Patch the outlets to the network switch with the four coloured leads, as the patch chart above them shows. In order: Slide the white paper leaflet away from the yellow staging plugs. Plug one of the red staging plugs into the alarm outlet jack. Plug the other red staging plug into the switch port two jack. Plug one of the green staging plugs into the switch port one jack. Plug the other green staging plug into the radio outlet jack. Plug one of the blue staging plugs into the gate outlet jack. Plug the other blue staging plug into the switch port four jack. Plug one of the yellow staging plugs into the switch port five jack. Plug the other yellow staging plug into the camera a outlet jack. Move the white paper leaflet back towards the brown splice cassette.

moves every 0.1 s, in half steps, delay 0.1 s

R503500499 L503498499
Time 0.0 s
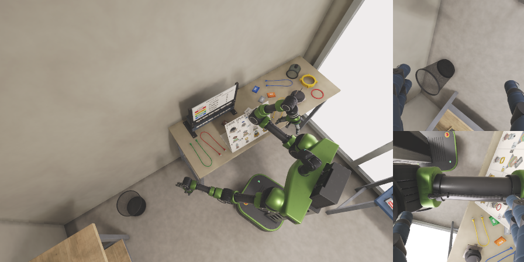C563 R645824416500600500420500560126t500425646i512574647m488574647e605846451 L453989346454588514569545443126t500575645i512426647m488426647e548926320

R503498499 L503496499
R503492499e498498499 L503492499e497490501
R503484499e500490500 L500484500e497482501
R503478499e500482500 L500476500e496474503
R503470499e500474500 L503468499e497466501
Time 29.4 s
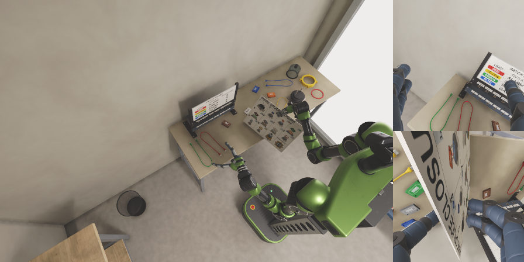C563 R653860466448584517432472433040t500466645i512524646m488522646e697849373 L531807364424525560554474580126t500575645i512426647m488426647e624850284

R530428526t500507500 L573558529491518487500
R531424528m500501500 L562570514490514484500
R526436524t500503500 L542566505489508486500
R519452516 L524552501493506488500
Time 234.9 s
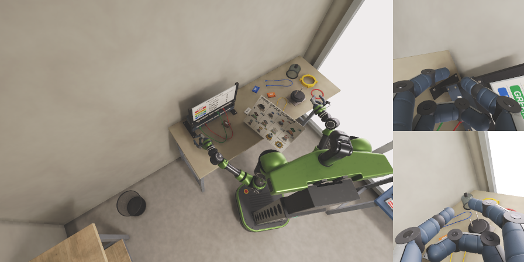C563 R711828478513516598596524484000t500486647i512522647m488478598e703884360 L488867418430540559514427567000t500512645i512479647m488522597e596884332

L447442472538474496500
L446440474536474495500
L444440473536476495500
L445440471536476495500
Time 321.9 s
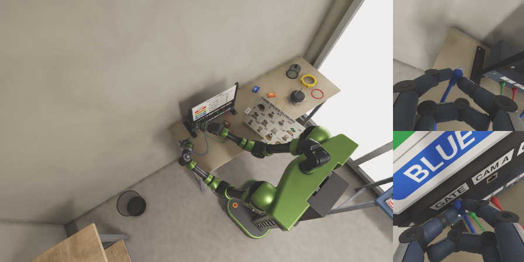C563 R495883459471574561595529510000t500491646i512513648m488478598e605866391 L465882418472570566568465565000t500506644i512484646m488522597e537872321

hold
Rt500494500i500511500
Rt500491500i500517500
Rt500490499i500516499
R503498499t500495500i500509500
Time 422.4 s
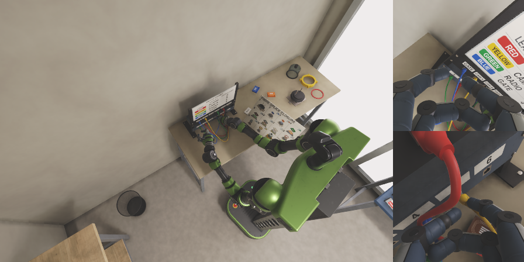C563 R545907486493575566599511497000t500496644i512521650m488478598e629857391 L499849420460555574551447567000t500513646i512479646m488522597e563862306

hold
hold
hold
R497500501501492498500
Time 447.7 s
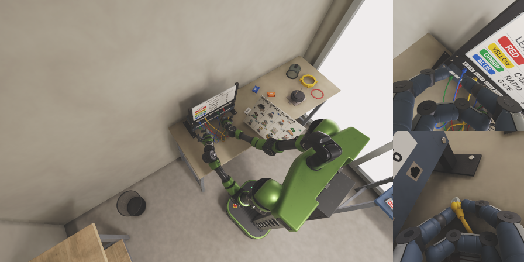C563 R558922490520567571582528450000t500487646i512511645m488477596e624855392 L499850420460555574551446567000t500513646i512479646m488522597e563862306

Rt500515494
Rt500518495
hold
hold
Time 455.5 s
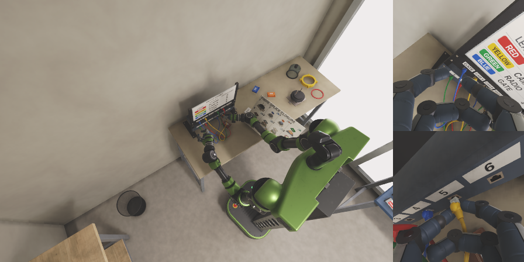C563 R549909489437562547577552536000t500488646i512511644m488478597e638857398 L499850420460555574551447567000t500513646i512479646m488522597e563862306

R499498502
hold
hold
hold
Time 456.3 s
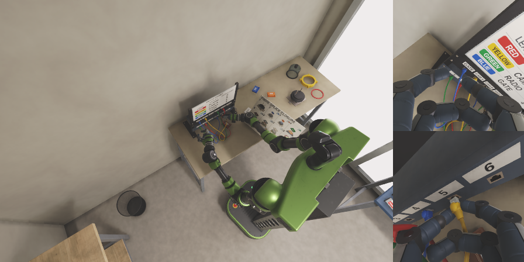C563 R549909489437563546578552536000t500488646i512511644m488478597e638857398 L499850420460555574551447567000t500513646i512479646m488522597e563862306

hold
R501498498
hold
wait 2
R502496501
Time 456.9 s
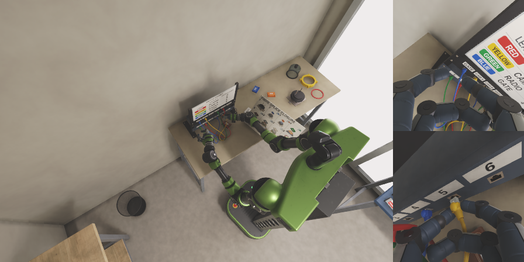C563 R549909489438563546578551536000t500488646i512511644m488478597e638857398 L499850420460555574551447567000t500513646i512479646m488522597e563862306

hold
hold
hold
hold
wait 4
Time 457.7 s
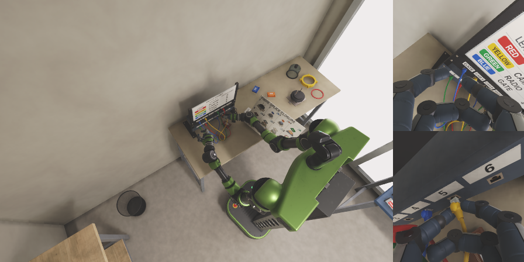C563 R549909490438563546578551536000t500488646i512511644m488478597e638857398 L499850420460555574551447567000t500513646i512479646m488522597e563862306

R500498500
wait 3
R502498496
hold
hold
R501498498
R500498500
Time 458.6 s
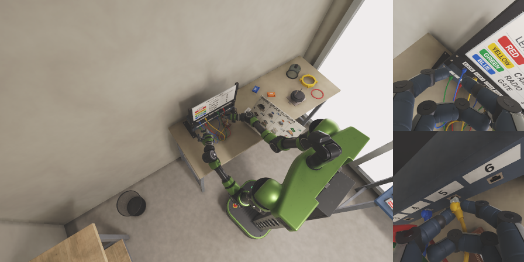C563 R549909490438563546578551536000t500488646i512511644m488478597e638857398 L499850420460555574551447567000t500513646i512479646m488522597e563862306

hold
R499498502
hold
hold
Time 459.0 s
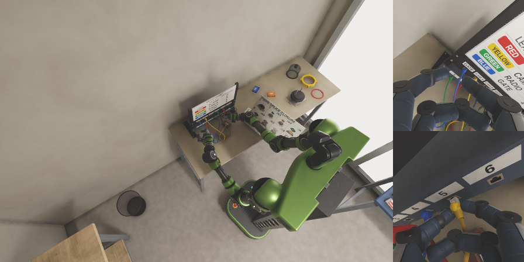C563 R549909490438563546578551536000t500488646i512511644m488478597e638857398 L499850420460555574551447567000t500513646i512479646m488522597e563862306

hold
R502498501
R504498502
hold
R504498502500502500500
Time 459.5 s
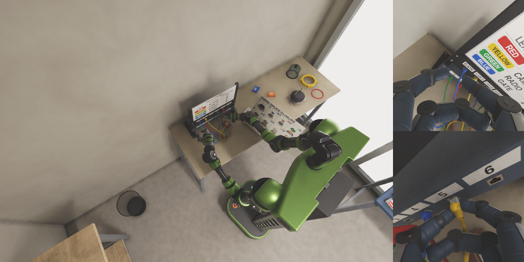C563 R549909490438563546578551536000t500488646i512511644m488478597e638857399 L499850420460555574551447567000t500513646i512479646m488522597e563862306

R502498501500506500500
R500498500500512500500
R496498498500518500500
R496498498500518500500
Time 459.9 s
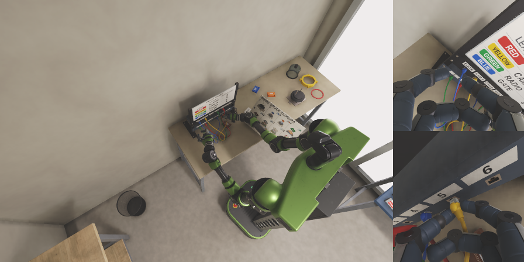C563 R549909490440564548580551533000t500488646i512510644m488478597e638857398 L499850420460555574551447567000t500513646i512479646m488522597e563862306

R496498500500514500500
hold
R499498502
hold
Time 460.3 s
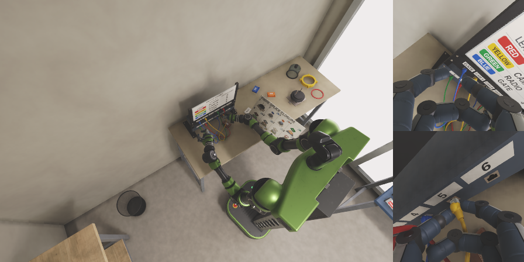C563 R548909490443564552582551527000t500488646i512511644m488478597e638858395 L499849420460555574551447567000t500513646i512479646m488522597e563862306

hold
R497498501502508501500
R496500500504516502500
R493500501504520502500
R492500503504518502500
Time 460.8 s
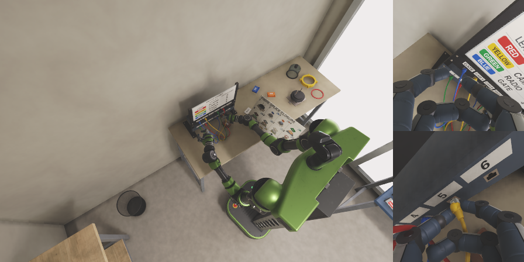C563 R548909490446563556583551523000t500488646i512511644m488478597e638859394 L499849420460555574551447567000t500513646i512479646m488522597e563862306

hold
R495500506502506501500
hold
hold
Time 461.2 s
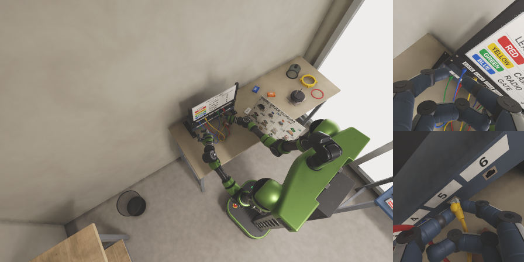C563 R547909490449562560584551518000t500488645i512511643m488478597e638859392 L499849420460555574551446567000t500513646i512479646m488522597e563862306

hold
R496496509
R492496512
R491496514
R490496515
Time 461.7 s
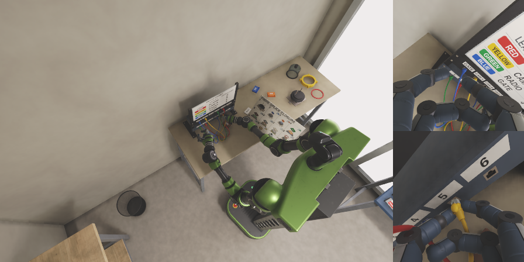C563 R547909490449562560584552518000t500489645i512512643m488478597e638859392 L499849420460555574551446567000t500513646i512479646m488522597e563862306

R491496518
R491496518
hold
hold
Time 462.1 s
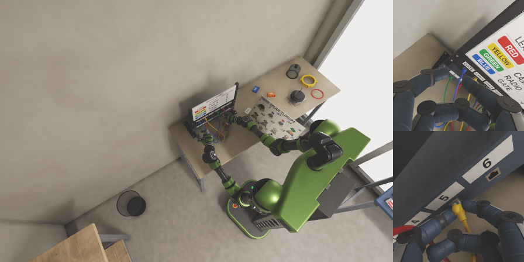C563 R546909491449562560584551518000t500490644i512512643m488478597e637858393 L499849420460555574551446567000t500513646i512479646m488522597e563862306

R491494518
R490494520
R490494522
R490494524
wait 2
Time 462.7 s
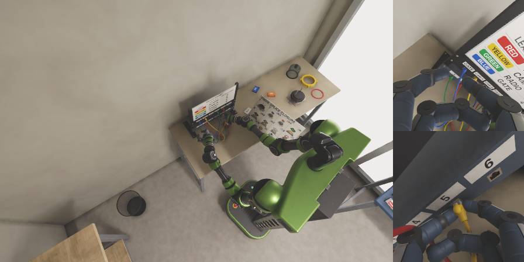C563 R546909491449562560584551518000t500492644i512514644m488478597e637858394 L499849419460554574551446567000t500513646i512479646m488522597e563862306

R490494526
R488494525
R487494527
R486494529
hold
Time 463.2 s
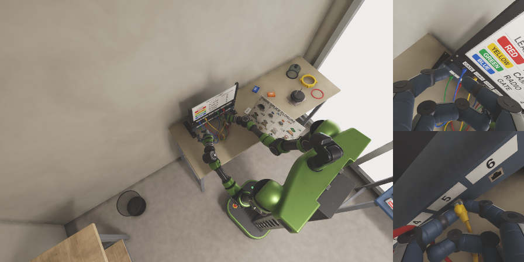C563 R546909491449562560584551518000t500493643i512515644m488478597e636858394 L499849419460554574551446567000t500513646i512479646m488522597e563862306

R488494530
hold
R488494530
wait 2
R490494524
R496496518504502497500
R498496513503500495500
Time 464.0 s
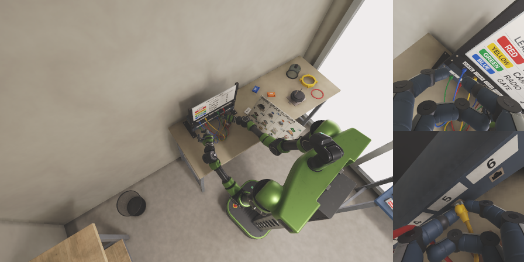C563 R546909491450562560584551518000t500493643i512515644m488478597e636858394 L499849419460554574551446567000t500513646i512479646m488522597e563862306

R501496507501500494500
R501496507498500495500
hold
hold
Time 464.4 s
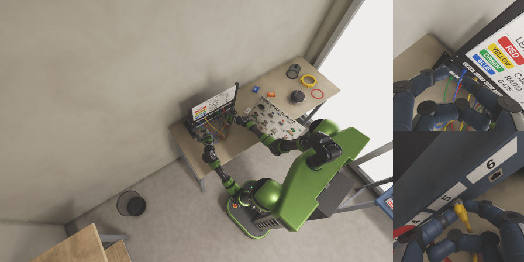C563 R546909491452564560586548517000t500492644i512514644m488478597e637859393 L499850420460555574551446567000t500513646i512479646m488522597e563862306

hold
hold
R497496507503500495500
R496496505503498490500
R496496505504496487500
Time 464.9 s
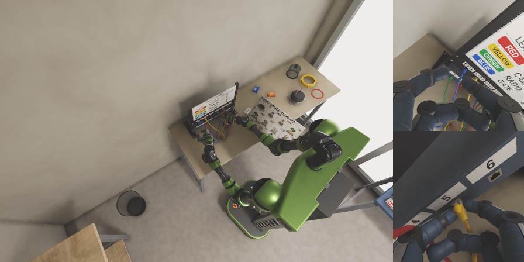C563 R546909491452564560586547518000t500492644i512514644m488478597e637859393 L499849420460555574551446567000t500513646i512479646m488522597e563862306

R494496504502496486500
hold
hold
hold
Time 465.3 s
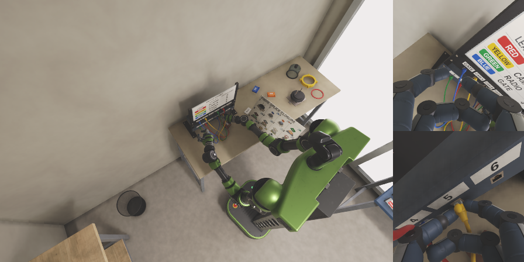C563 R546909491456567560589540520000t500492644i512514644m488478597e636858393 L499849420460555574551447567000t500513646i512479646m488522597e563862306

hold
R494496508501498498500
R490496511
R489494514504498497500
R488494516504498497500
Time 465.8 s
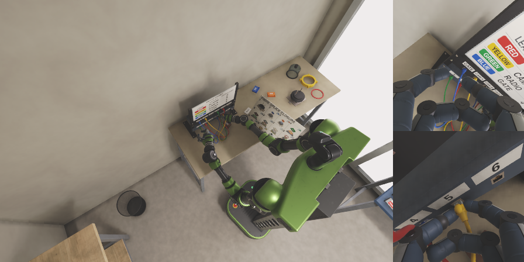C563 R546909491457567560590540520000t500492644i512515644m488478597e636858394 L499849420460555574551447567000t500513646i512479646m488522597e563862306

R484494519
R483494521
hold
R485494522
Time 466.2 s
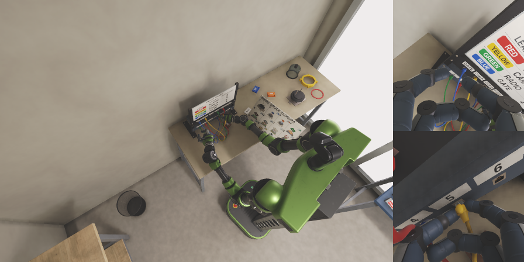C563 R545909491457568560590538521000t500494643i512516644m488478597e635858394 L499849420460554574552446567000t500513646i512479646m488522597e563862306

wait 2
R491496514
R497496507
R501498503
R504498497
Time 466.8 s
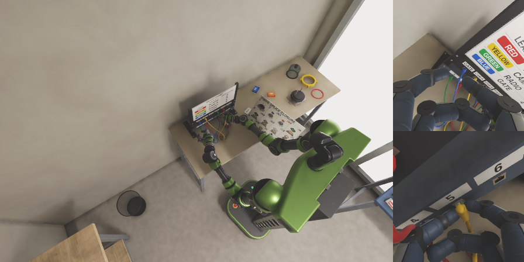C563 R545909491457567560590538521000t500494643i512516644m488478597e635858394 L499849420460554574551446567000t500513646i512479646m488522597e563862306

R504498497
hold
hold
Rt500510495i500479491
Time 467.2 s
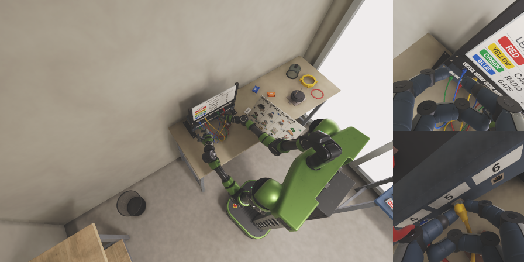C563 R546909491457567560590538521000t500492644i512515644m488478597e636858393 L499850420460555574551447567000t500513646i512479646m488522597e563862306

hold
hold
R499498497
R502498496
hold
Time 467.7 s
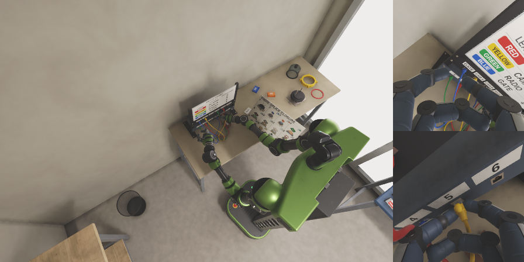C563 R546909491457567560590538521000t500492644i512514644m488478597e636858393 L499850420460555574551447567000t500513646i512479646m488522597e563862306

hold
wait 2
R500500496
hold
hold
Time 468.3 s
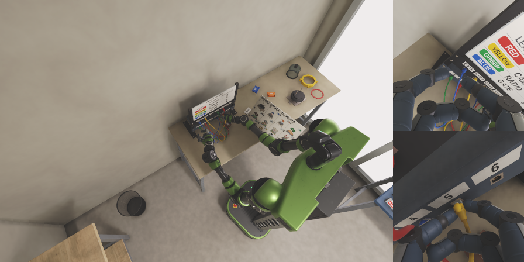C563 R546909490457567560590538522000t500491644i512514644m488478597e637859393 L499850420460555574551447567000t500513646i512479646m488522597e563862306

R501498498
R500498500
hold
hold
R500498500t500497502i500502500
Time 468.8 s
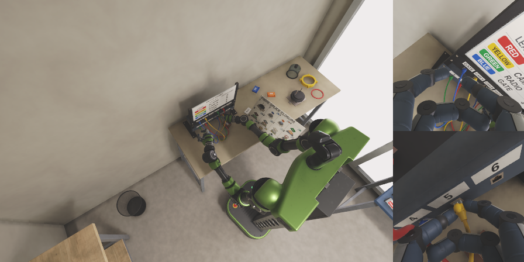C563 R546909490457567560590538522000t500491644i512514644m488478597e637858393 L499850420460555574551447567000t500513646i512479646m488522597e563862306

Rt500495503i500503500
Rt500493504i500505500
Rt500494504
Rt500495503i500501500
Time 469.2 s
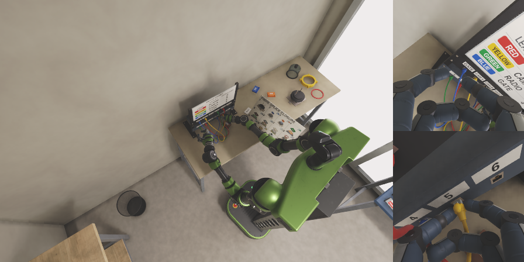C563 R546909490457567560590538522000t500489646i512517645m488478597e637859393 L499849420460555574551447567000t500513646i512479646m488522597e563862306

Rt500496502i500498500
Rt500497500i500497500
Rt500498498
Rt500499497
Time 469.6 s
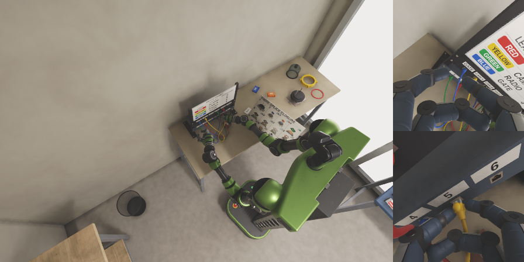C563 R546909490457567560590538522000t500488647i512517645m488478597e637859393 L499849420460555574551447567000t500513646i512479646m488522597e563862306

Rt500500496
Rt500501497
Rt500502499
Rt500503502
Rt500504504
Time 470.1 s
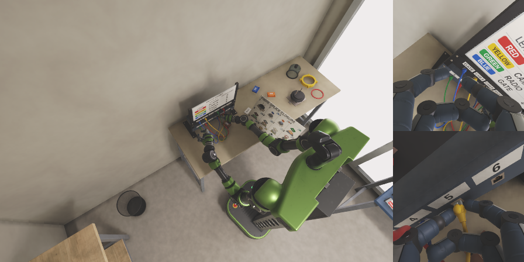C563 R546909491457567560590538522000t500488643i512516645m488478597e636858393 L499850420460555574551447567000t500513646i512479646m488522597e563862306

Rt500504505
R504500502t500503505i500498500
R505500504t500500503i500497499
R507500508t500498500i500495498
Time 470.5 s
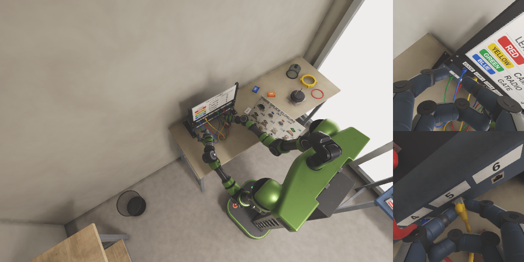C563 R546908490457567560590538522000t500491647i512517645m488478598e637859393 L499849420460555574551446567000t500513646i512479646m488522597e563862306

R509500509t500496495i500494497
R509500509t500490495
R509496504t500488494
R510494498t500495493i500499500
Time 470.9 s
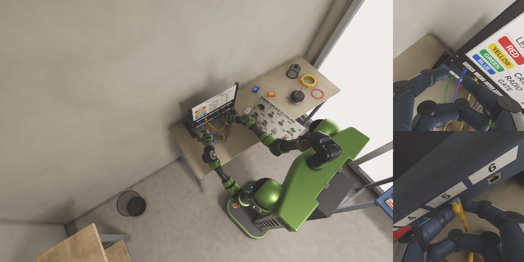C563 R547909491457567560590538522000t500486646i512513643m488479598e637859393 L499850420461555574551447567000t500513646i512479646m488522597e563862306

R510494494t500502496i500503501
R509496491t500507498i500504502
Rt500505500
Rt500503499
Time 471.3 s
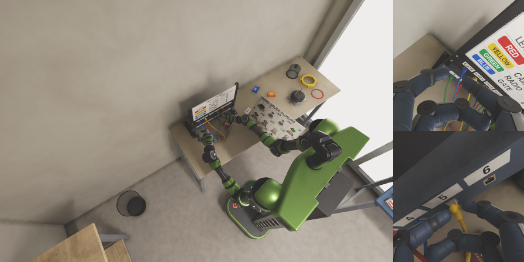C563 R548908490457567560590538522000t500483641i512514643m488478598e638859392 L499849420460555574551447567000t500513646i512479646m488522597e563862306

hold
hold
Rt500508502
Rt500512501
Rt500511501
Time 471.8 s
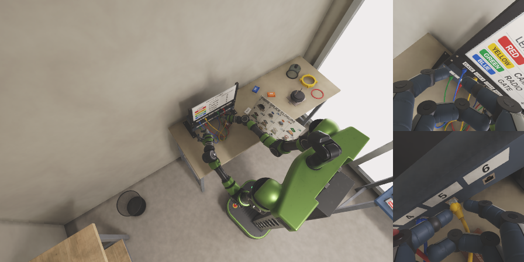C563 R549908490457567560590538522000t500484641i512515644m488478598e638859391 L499850420460555574551447567000t500513646i512479646m488522597e563862306

hold
hold
Ri500498499
Ri500496499
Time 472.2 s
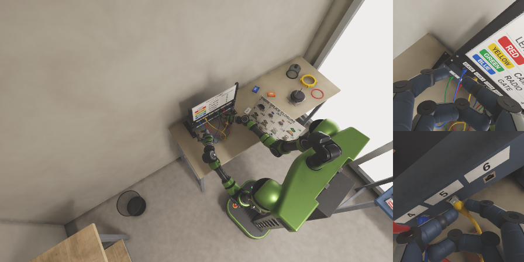C563 R549908489457567560590538522000t500491643i512517645m488478598e638859391 L499850420460555574551446567000t500513646i512479646m488522597e563862306

Ri500494498
Ri500493498
Ri500492497
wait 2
R499498502498508499500
R497496501496516498500
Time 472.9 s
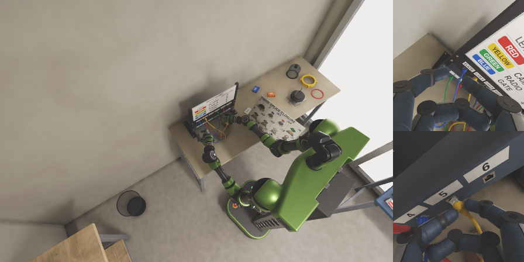C563 R549908489457567560590538522000t500491644i512516645m488478598e638859391 L499850420460555574551446567000t500513646i512479646m488522597e563862306

R496494503495520496500
R496494503495520497500
R496494503495518497500
R496492503496518498500
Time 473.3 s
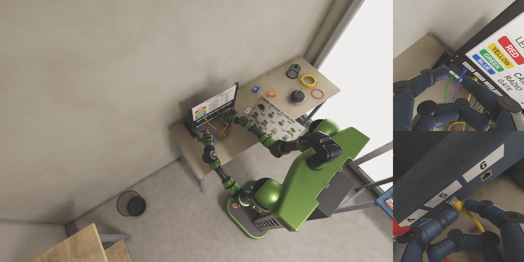C563 R548908489464570562592537512000t500492643i512516645m488478598e637859390 L499849420460555574551447567000t500513646i512479646m488522597e563862306

hold
hold
hold
hold
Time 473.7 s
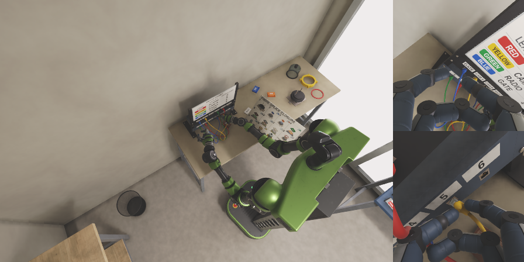C563 R548907489469571563593536504000t500492643i512517645m488478598e637859390 L499850420461555574551447567000t500513646i512479646m488522597e563862306

R498496504
R497496505
hold
R497496505i500497499
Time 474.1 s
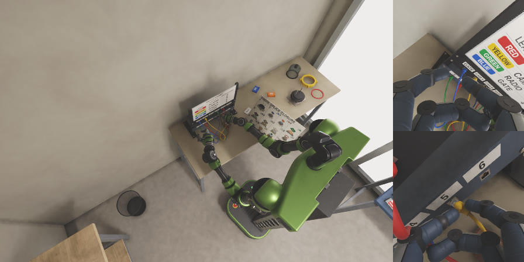C563 R548907489470571564593536504000t500493643i512517645m488478598e636859390 L499849420460555574551447567000t500513646i512479646m488522597e563862306

R496496505i500496499
R494496504i500494498
Ri500491498
R494496504i500488497
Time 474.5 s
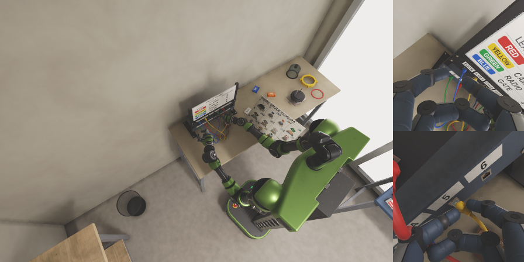C563 R547907490470571564593536504000t500494643i512519645m488478598e636859390 L499849420460555574551446567000t500513646i512479646m488522597e563862306

Ri500485496
hold
hold
R493498501501502498500i500496499
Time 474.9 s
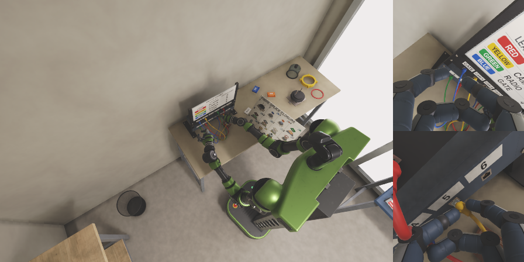C563 R547907490470571564593536504000t500494643i512518645m488478598e636859390 L499849420460555574551447567000t500513646i512479646m488522597e563862306

Ri500494498
R490498502502504496500i500492497
R490498502i500488495
R491498500504504497500i500484494
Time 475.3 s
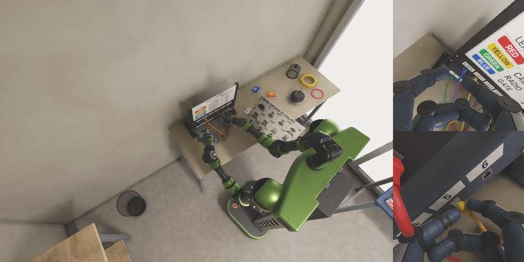C563 R546907489472571565594534502000t500495642i512520645m488478598e635859390 L499849420460555574551447567000t500513646i512479646m488522597e563862306

R491498500i500481493
hold
hold
Ri500500501
